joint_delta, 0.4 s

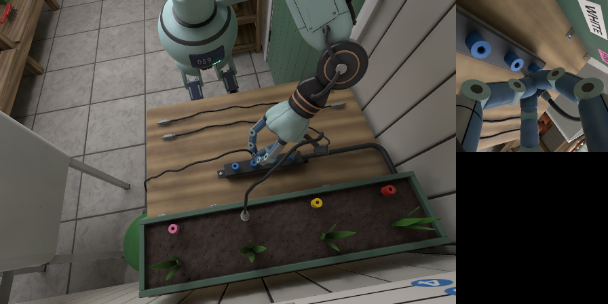R joints -17 34 82 -47 65 128, 566 20 870, 15 -60 -79, 3 -79 61, 1, tips 0 -3 140, 10 3 144, -11 2 144. Torso joints 161. Base. Camera 747 -68 1353, -40 4 -92, 28 96 -8

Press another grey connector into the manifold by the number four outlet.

R500500500500500500503t500507496i479491485m522491485 B500500500
